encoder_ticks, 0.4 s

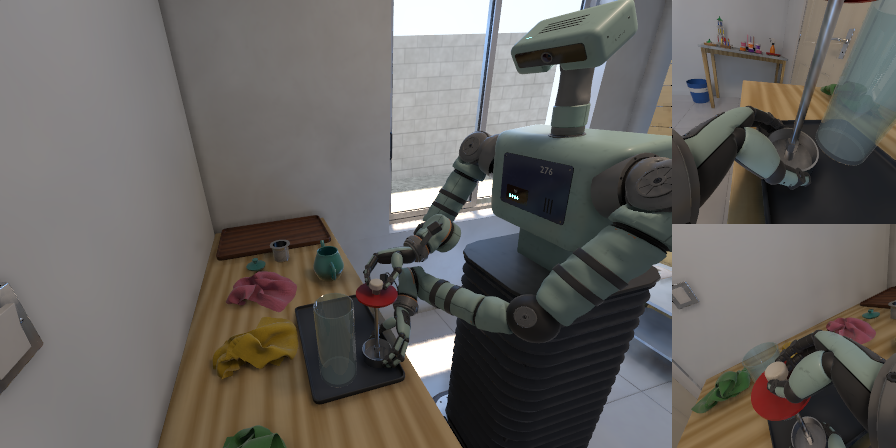R joints 32 9 -46 114 2 -91 151, 491 43 211, 60 68 -42, 75 -66 0, 19, tips 12 24 103, 19 58 105, 3 53 105. L joints 41 0 -61 69 28 -141 -131, 492 47 25, 81 8 -58, 10 -99 0, 63, tips 12 -3 105, 18 -78 105, 4 -79 105. Torso joints 286. Base. Camera 690 563 592, -20 -90 -39, -97 24 -6
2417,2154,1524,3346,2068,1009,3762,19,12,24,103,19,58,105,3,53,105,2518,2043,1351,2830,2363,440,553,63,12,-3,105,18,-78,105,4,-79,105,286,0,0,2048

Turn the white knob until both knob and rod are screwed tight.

2416,2149,1523,3346,2060,1002,3765,4,15,41,98,17,45,101,3,47,102,2518,2041,1353,2827,2362,439,555,49,15,-24,104,17,-67,106,4,-70,105,286,0,0,2048
